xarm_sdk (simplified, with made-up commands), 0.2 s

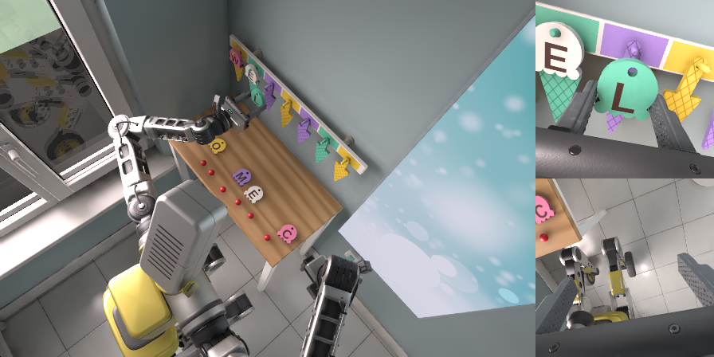R 330 -233 286, 0 0 -100, 0 -100 0, 110. L 512 348 270, 99 12 -3, 12 -99 0, 57. Base. Camera 98 -226 1178, 29 32 -90, 84 -54 8
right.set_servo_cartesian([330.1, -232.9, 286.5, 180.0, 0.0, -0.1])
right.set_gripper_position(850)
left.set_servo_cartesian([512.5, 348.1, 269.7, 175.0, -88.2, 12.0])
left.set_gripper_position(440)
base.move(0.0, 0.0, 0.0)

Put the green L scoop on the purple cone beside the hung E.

right.set_servo_cartesian([329.9, -233.0, 286.5, 180.0, 0.0, -0.1])
left.set_servo_cartesian([525.3, 347.3, 277.0, 179.4, -89.7, 7.7])
left.set_gripper_position(363)
base.move(0.1, 0.0, 0.0)
